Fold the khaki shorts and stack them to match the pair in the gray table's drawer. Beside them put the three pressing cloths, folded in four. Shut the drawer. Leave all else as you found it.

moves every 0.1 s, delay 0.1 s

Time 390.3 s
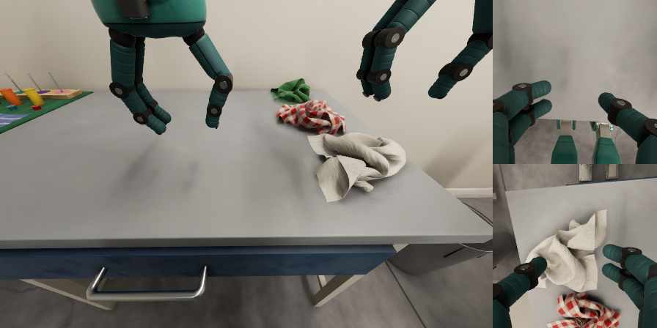C540 R550516306500600491400501507058t500462646i512537647m488537647e616470279 L484525300500600509600500508049t500534645i512467646m488468647e425422290 E500540

R497508523503516500500t500505500i500495500m500495500 L522504496497484499500t500496500i500505500m500505500
R497507523503516500500t500504501i500496501m500495501 L522504496497484499500t500496500i500504500m500504500
R496508523503516499500t500506499i500496499m500496499 L522505496497484499500t500496500i500504500m500505500
R496508523503515499500t500515496i500489498m500489498 L523505496497484499500t500496500i500504500m500505500e524503504
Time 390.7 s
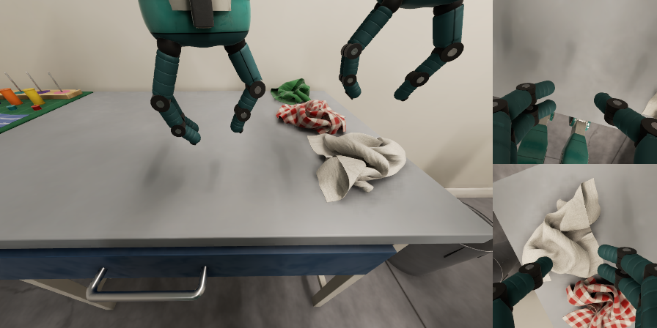C540 R549520317499600495405501530045t500469646i512531647m488531647e612472282 L493527299499600504595499532039t500528645i512472646m488473646e434424293 E500540

R496508523503515500500t500505500i500495500m500495500 L523505497498484499500t500497500i500504500m500503500
R496508521503516500500t500502501i500497501m500497501 L524506498499485500500t500494499i500505499m500504499
R496510518502516499500t500499502i500500501m500500501 L525508497499485500500t500499500i500502500m500501500
R496510514502515499500t500507499i500495499m500494499 L525508498499485499500t500495499i500503499m500504499
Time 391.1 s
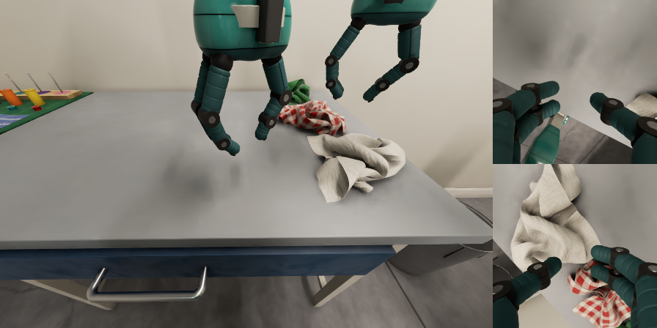C540 R547524326500600499414500552032t500476645i512525646m488525646e607474285 L504530297499600501584500554029t500523645i512477646m488478646e445427294 E500540

R496512509501514500500t500500501i500498500m500498500 L525509498500486499500t500501501i500500501m500499501
R496514506501514500500t500503499i500497499m500497499 L526509498500486500500
R496514504501514500500t500496501i500500501m500501501 L526509498500486500500
R495514503500514500500 L525509498501486499500m500499500
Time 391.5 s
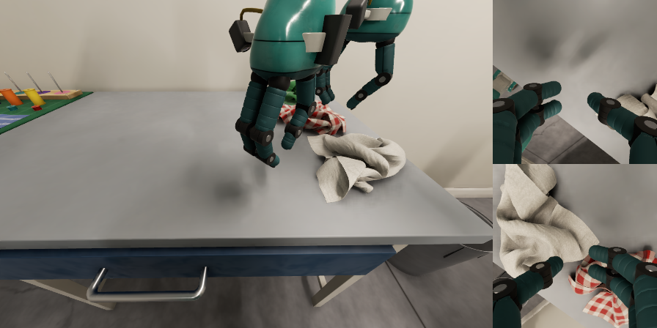C541 R545530330500600500428500569026t500479645i512522646m488522646e604478286 L515534296499600500570501571029t500523645i512477647m488478647e456431294 E500540

R495515503500515500500 L525509498501486499500t500501500
R496515504500515500500t500499500 L525509499500486500500
R495514503500514501500 L526509498500486500500
R496514503500514500500 L526509498500486500500
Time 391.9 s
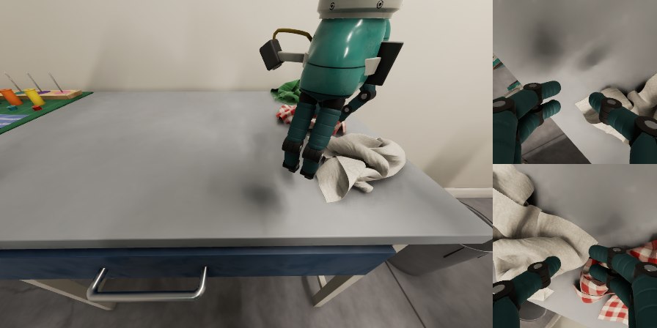C541 R543536331500600500445500584030t500476646i512523647m488523647e602482287 L526538295500600500553500584030t500524646i512477647m488477647e467435293 E500540

R496513503500513500500 L523508498500487500500e524507493
R497508502500508500500 L514505499500492499500e515503495
Le504501499
L500500500
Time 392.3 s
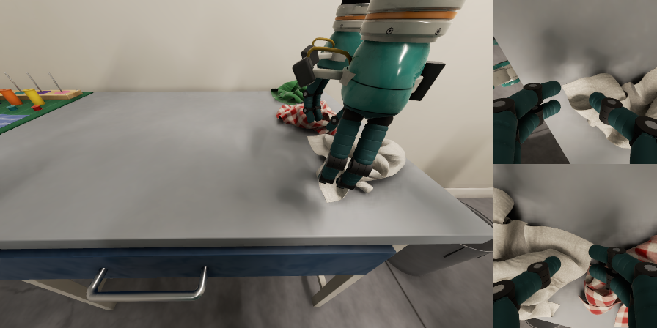C541 R542540333500600500459501591030t500476645i512523647m488523647e600484287 L534540294500600500540500592030t500524646i512477647m488477647e473437291 E500540

hold
hold
hold
R500503501500492500500 L499503501
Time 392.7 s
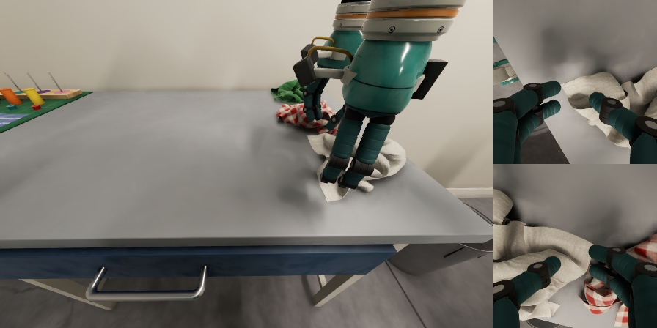C541 R541540333500600500458500591030t500476645i512523647m488523647e600484287 L534540294500600500540500592030t500524646i512477647m488477647e473437291 E500540

R499505502500485500500 L499507501
R499506502500482500500e499497501 L499508500
R499505502500481500500 L499507500
R499505502501481500500 L499507500
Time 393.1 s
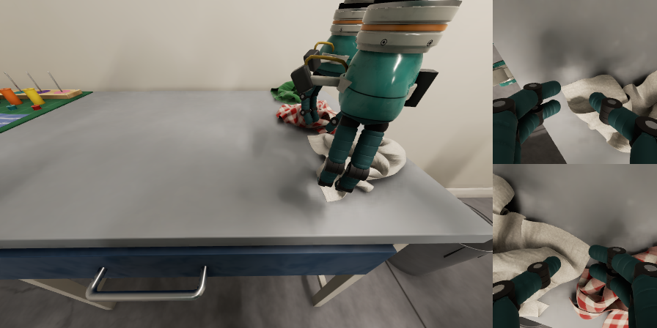C541 R541542333500600500440500580030t500476645i512523647m488523647e600483287 L534543295500600500540500592030t500524646i512477647m488477647e474439292 E500540

R499506502500482500500t500501500m500499500 L499509500
R499505502500482500500 L499508501
R499505502500482500500 L500507500
R499506502500482500500 L501507500
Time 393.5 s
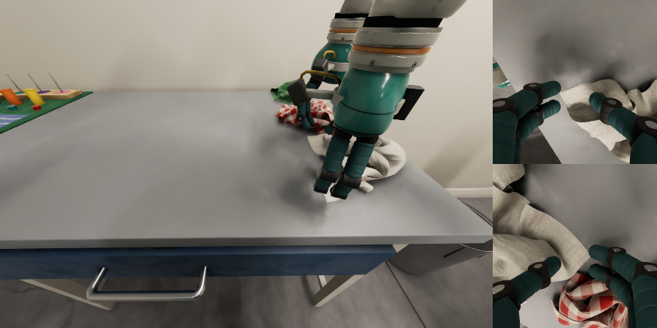C541 R541544334500600500420500560029t500477645i512523647m488522647e599484288 L533546295500600500540500592030t500524646i512477647m488477647e474441292 E500540

R500507501500484500500 L503507500
R503510500500490500500 L504507500
R505513499500496500500 L503506500
R504511499 L502505500
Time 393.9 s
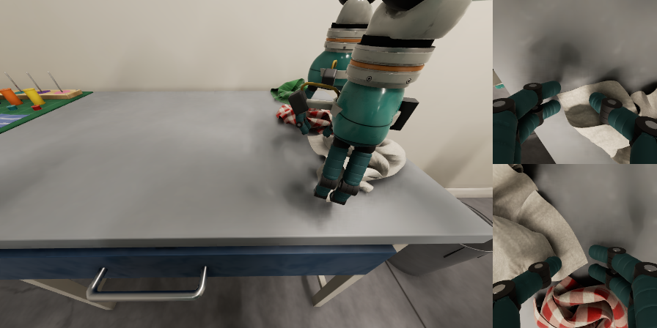C541 R541548334500600500410500543028t500477645i512523647m488522647e599485287 L535549295500600500540500592030t500524646i512477647m488477647e476444292 E500540

R502507500 L501503500
R502504500 L501503500
R501503500
hold
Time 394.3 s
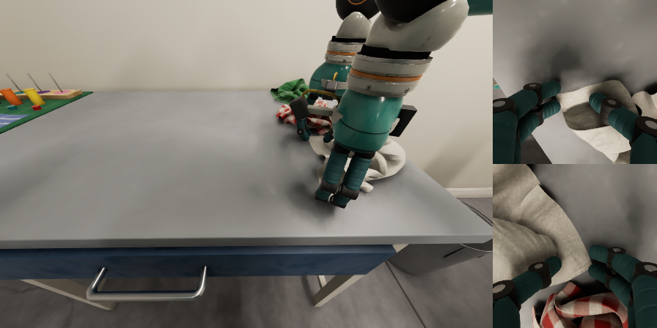C541 R543551334500600500410500543028t500477645i512523647m488522647e600486287 L535551295500600500540500592030t500524645i512477647m488477647e477445292 E500540

R500501500 L500501500
Rt500499500
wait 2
R500502500
R500502499t500501501i500497500m500498500 L501502500
Rt500505499i500495499m500495499 Lt500496499i500503499m500503499
Rt500511497i500491497m500490497 Lt500491497i500507498m500507498
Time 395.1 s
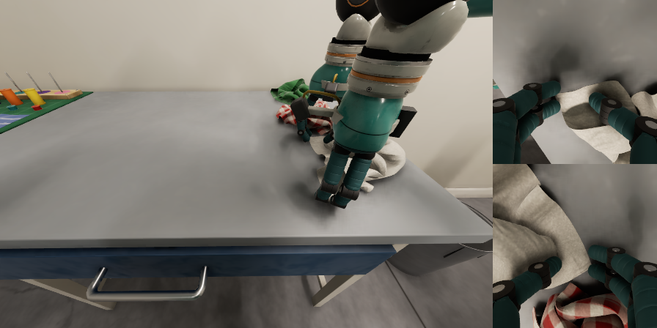C540 R543551334500600500410500543025t500478645i512521647m488521647e600486287 L535551295500600500540500592029t500523645i512477647m488477646e477445292 E500540

Rt500515495i500488496m500488496 Lt500487496i500511497m500510497
Rm500490497 Lt500486495i500512497m500511497
Ri500494499 Lt500486494i500512496m500512496
Rt500502500m500497500 Lt500489496i500510497m500510497
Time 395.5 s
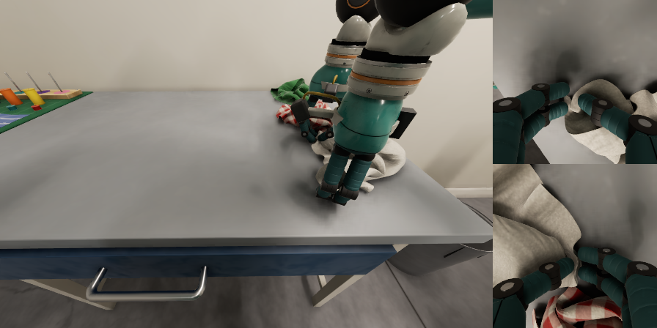C541 R542552334500600500410500543000t500492641i512510643m488509643e600487287 L535551295500600500540500592001t500508640i512490643m488489643e477445292 E500540

Rt500499502i500499501m500499501 Lt500494499i500506499m500506499
Rt500500502i500499501m500499501 Lt500498501m500504500
Rt500502500i500497500m500497500 Lt500499501
Rt500505498i500495499m500495499 Lt500498500i500503500
Rt500506498i500495499m500495499 Lm500504499
Rt500507497i500494498m500494498 Lt500495498i500504499m500506498
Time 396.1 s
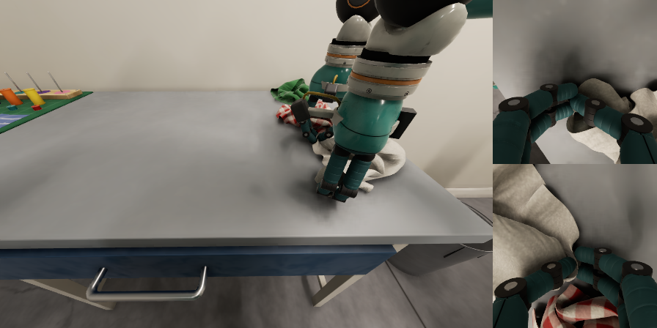C541 R542552334500600500410500543000t500493642i512508645m488507645e600487287 L535551295500600500540500592000t500504640i512496643m488493644e477445292 E500540

Rt500511495i500491496m500490496 Lt500491496i500507497m500510496
Rt500514493i500488495m500488495 Lt500488494i500509496m500512495
Rt500518490i500485493m500485493 Lt500486493i500511495m500514494
Rt500519490i500484493m500485493 Lt500486492i500510495m500515493
Rt500519489m500485492 Lt500486492i500511495m500515493
Rm500484492 Lm500516493
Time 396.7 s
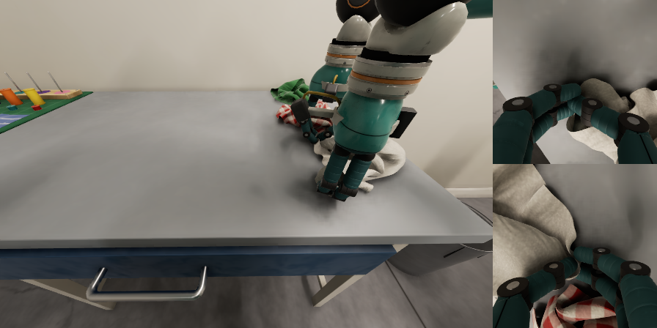C540 R542552334500600500410500543000t500495642i512507645m488505645e600487287 L535551295500600500540500592000t500500640i512498643m488495645e477445292 E500540

Ri500483492 Lt500486492i500512495
Li500512494
hold
Lt500485492i500513494m500516492
hold
R500498500 L500498500t500485491
R499495500 L499495500t500484490i500514493m500517491
R499492500 L498493500m500517491
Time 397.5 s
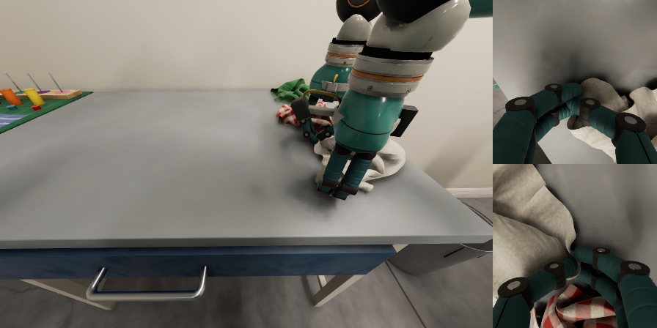C541 R542551334500600500410500543000t500495642i512507645m488505645e600486287 L535550295500600500540500592000t500499640i512499643m488496645e476444292 E500540

R498491500 L498491500
R497488500 L496488500
R496485500 L494485500i500514493
R495483500 L492483500
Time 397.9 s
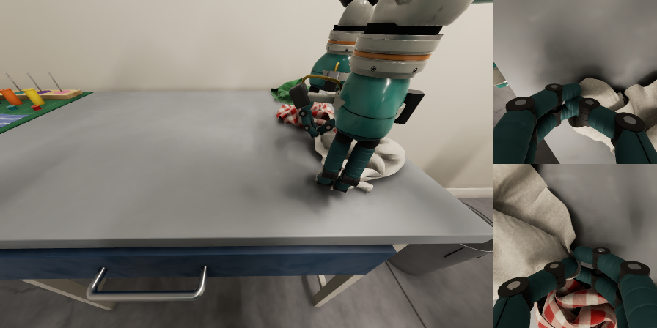C541 R541545334500600500410500543000t500495642i512507645m488505645e599484288 L533545295500600500540500592000t500499640i512499644m488497645e474440292 E500540

R495482500 L491482500
R495481500 L491481500
R495483500 L492483500500500501500
R497490500 L495490500
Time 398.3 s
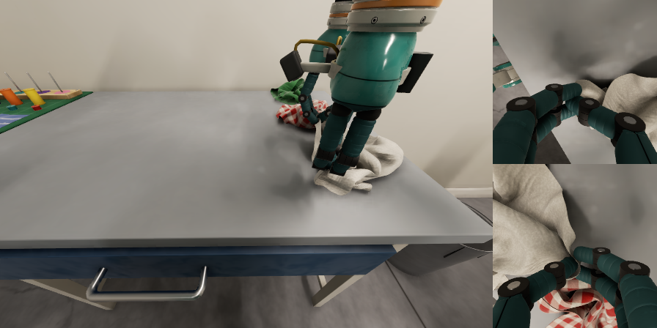C541 R539538334500600500410500543000t500495642i512507645m488505645e599481289 L530537295500600500540500592000t500499640i512499644m488497645e469433292 E500540

hold
hold
hold
hold
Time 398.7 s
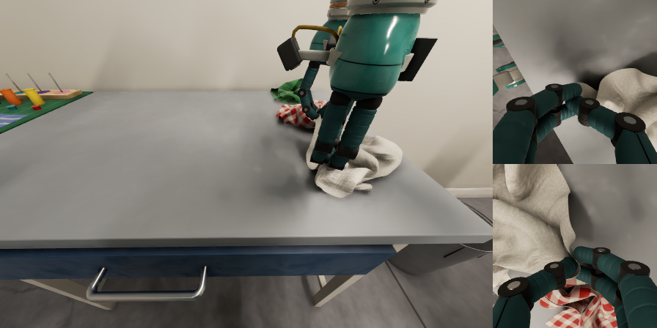C541 R539537334500600500410500543000t500495642i512507645m488505645e598480289 L529536295500600500540500592000t500499640i512499644m488497644e469433292 E500540

hold
hold
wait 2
R495484497503504500500e503490501 L483495503500497495500t500485491
R491468494506509501500 L465491507499495491500t500493495i500506496m500508495
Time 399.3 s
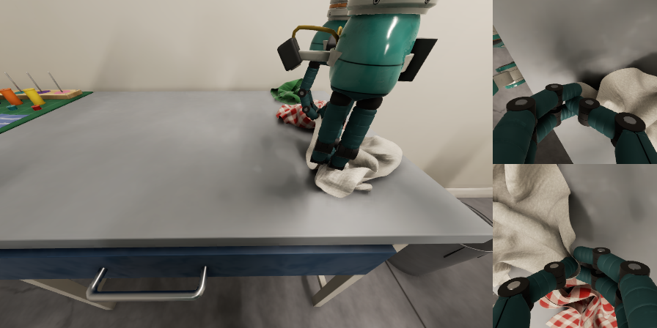C541 R538534334500600502411499545000t500495642i512507645m488505645e598479289 L526535295502600500539499592000t500499640i512499644m488497644e465431292 E500540

R488460493507511501500 L457488508498494489500t500513503i500488502m500489501
R488462492506511501500 L457490507498493489500t500527505i500472503m500476502
R488463493506511501500 L459490507499493490500t500534506i500475503m500475503
R488464493506511501500 L460490507499494490500t500527503i500478502m500476502
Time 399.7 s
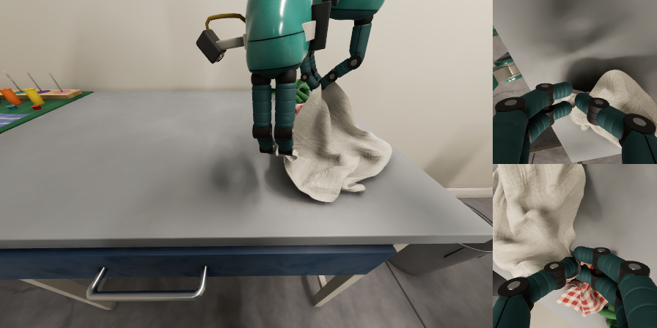C541 R533518331499599512420492559000t500494642i512507645m488505644e599472291 L509530299519598499529495596025t500521645i512479647m488480646e440425293 E500540

R486465493507511502500 L459490507498494490500t500514500i500488500m500487500
R485468492507511503500e497493503 L459490507498494490500t500505500e440500486
R484470492507511503500e493482505 L460491508498494489500e441504482
R483470493507511503500e493471505 L462492508498494489500
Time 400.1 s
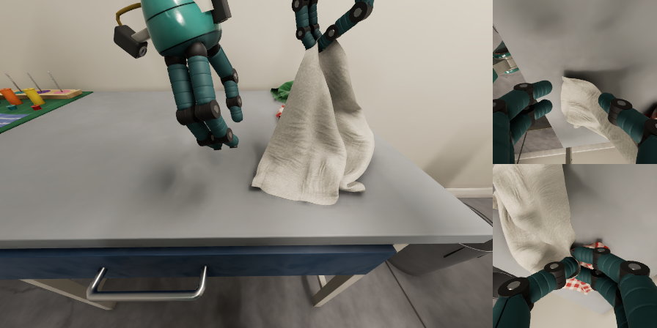C541 R527503328499597523431482570000t500494642i512507645m488505644e596466293 L491526302534594500519493598050t500534646i512467647m488467646e413425287 E500540

R483470493507511504500e491473505 L463494508498495489500
R482471492507511504500e490474504 L465495508498496488500
R483472492507512504500e487473504 L467497509498497488500
R483470492508512504500e487468502 L468496510498497487500
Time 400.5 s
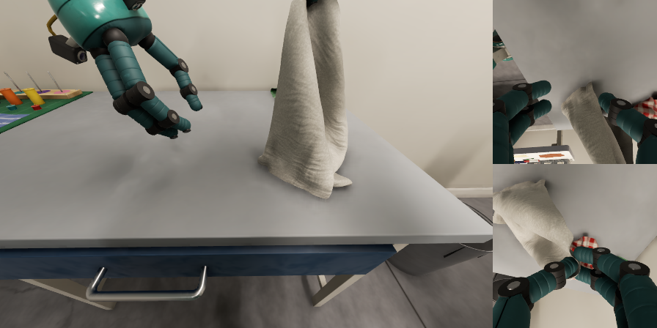C541 R519490325498594534446470578000t500494642i512507645m488505644e592453295 L476523306551586500511493599051t500534646i512467647m488467646e390434276 E500540

R484473492507511504500e487469501 L468498509497497487500
R485472493507510504500t500519489e485474501 L468497510498497487500
R487476494507509504500e489476499 L469498509498498487500
R489478496507509505500e492473496 L469497509498498487500
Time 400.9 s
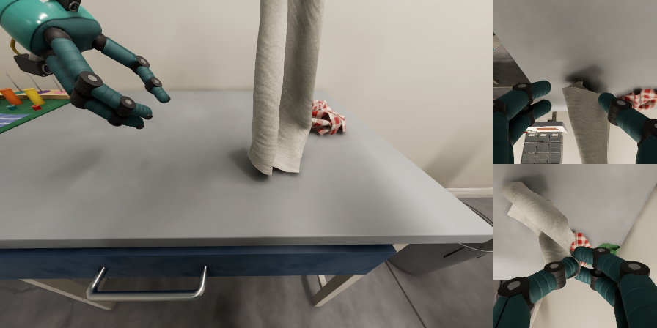C541 R513478322499589545460458582000t500494642i512507645m488504644e586441295 L463522310567574499506496600051t500534646i512467647m488467646e376444263 E500540

R492479496506508505500 L469498509498497487500
R493480496506508505500 L470498509498497487500
R492480496507507505500e494482496 L472498508498498488500
R492481497507507505500e494476493 L476498507498498490500
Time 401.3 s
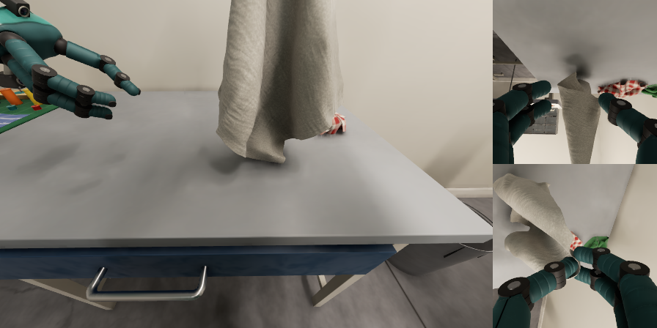C541 R509469320498584554474448581000t500494642i512507645m488504644e583432293 L450520314580560500501498600051t500534646i512467647m488467646e370449256 E500540

R493480497506508506500 L484498505499499493500
R493480496506508506500 L491499503499499496500
R493481497506507505500 L496500501
R492481497506507505500e491482494
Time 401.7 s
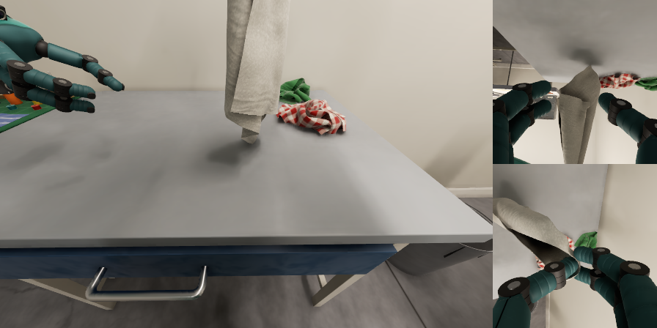C541 R506460319498579562488439578000t500494642i512507645m488504644e580425291 L445519316584554501499500600051t500534646i512467647m488467646e369451255 E500540

R492480496507508505500e491475490
R493482496506507505500e492481492
R496490498503504503500
R499497500
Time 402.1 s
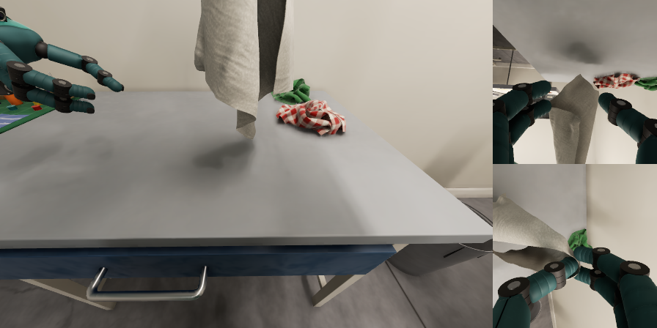C540 R503453318499574568499432574000t500494642i512507645m488504644e577418289 L445519316584554501499500600051t500534646i512467647m488467646e370451255 E500540

hold
L500500500
hold
hold
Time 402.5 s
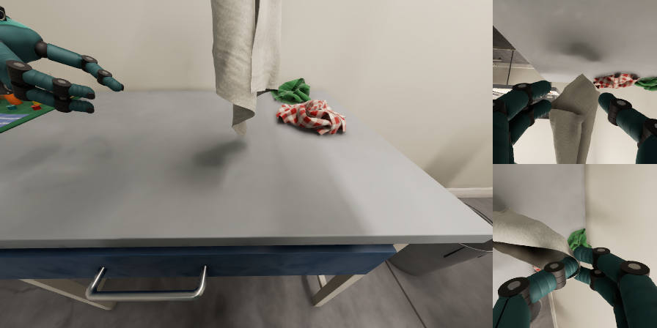C540 R503453318499573568499432573000t500494642i512507645m488504644e577418288 L445519316584554501499500600051t500534646i512467647m488467646e369451255 E500540

hold
E500491
E500467
E500436
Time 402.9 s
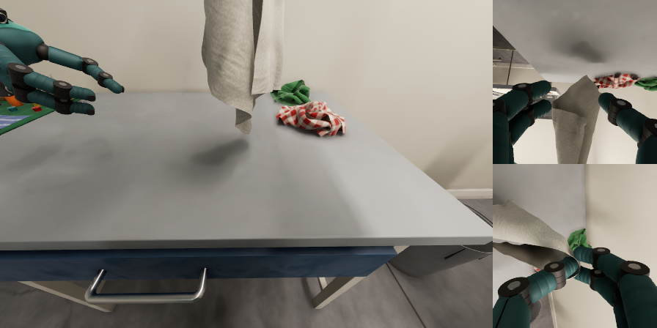C538 R503454318499573568499432573000t500494642i512507645m488504644e577419288 L445520315584554501499500600051t500534646i512467647m488467646e369452254 E500538

E500411
E500404
E500420
E500451
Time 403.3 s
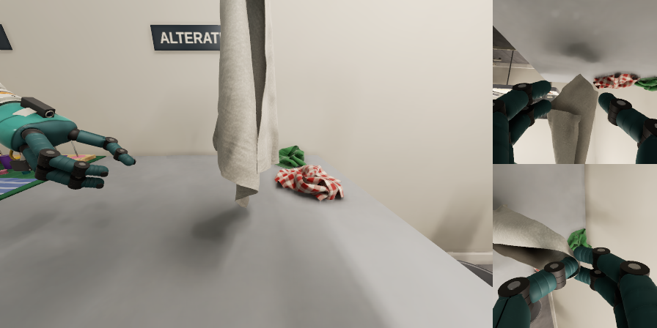C517 R503462317499573568499432573000t500494642i512507645m488504644e577427287 L445529314584554501499500600051t500534646i512467647m488467646e369460253 E500516

hold
hold
hold
hold
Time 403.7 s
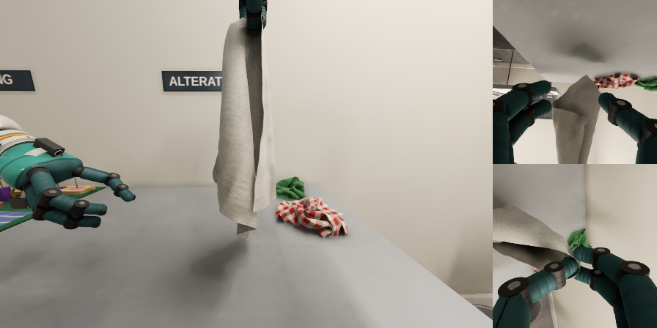C512 R503464317499573568499432573000t500494642i512507645m488504644e577429287 L445530314584554501499500600051t500534646i512467647m488467646e369462253 E500512

hold
hold
hold
hold
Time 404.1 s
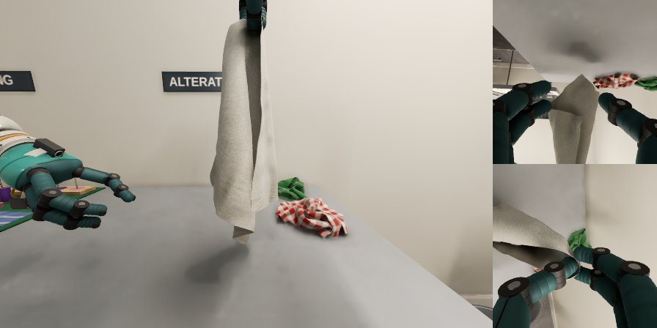C512 R503464317499573568499432573000t500494642i512507645m488504644e577429287 L445530314584554501499500600051t500534646i512467647m488467646e369462253 E500512

hold
hold
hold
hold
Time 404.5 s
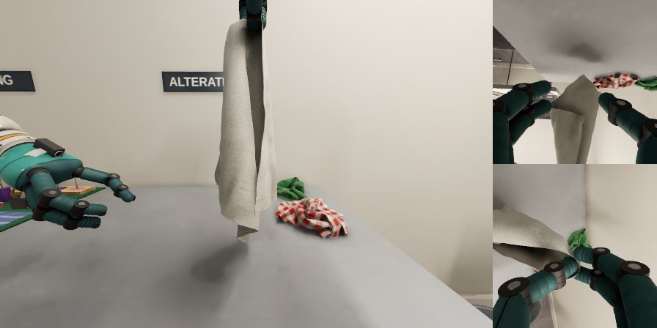C512 R503464317499573568499432573000t500494642i512507645m488504644e577429287 L445530314584554501499500600051t500534646i512467647m488467646e369462253 E500512

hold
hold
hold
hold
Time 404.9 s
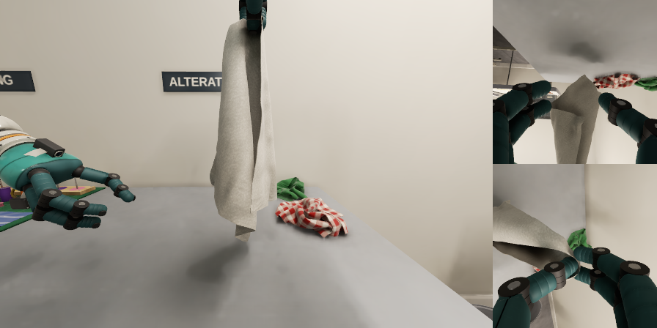C512 R503464317499573568499432573000t500494642i512507645m488504644e577429287 L445530314584554501499500600051t500534646i512467647m488467646e369462253 E500512

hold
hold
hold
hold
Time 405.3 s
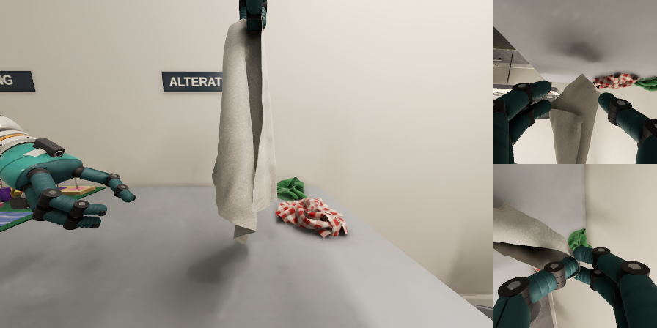C512 R503464317499573568499432573000t500494642i512507645m488504644e577429287 L445530314584554501499500600051t500534646i512467647m488467646e369462253 E500512

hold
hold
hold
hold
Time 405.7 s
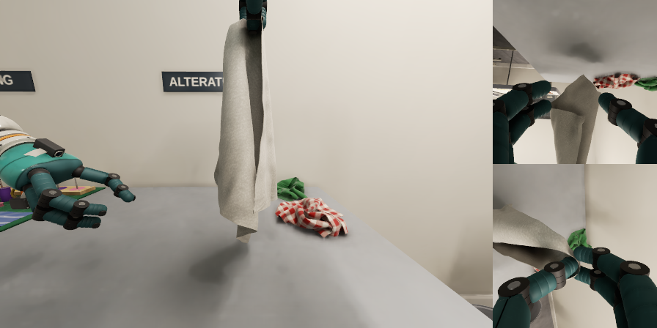C512 R503464317499573568499432573000t500494642i512507645m488504644e577429287 L445530314584554501499500600051t500534646i512467647m488467646e369462253 E500512

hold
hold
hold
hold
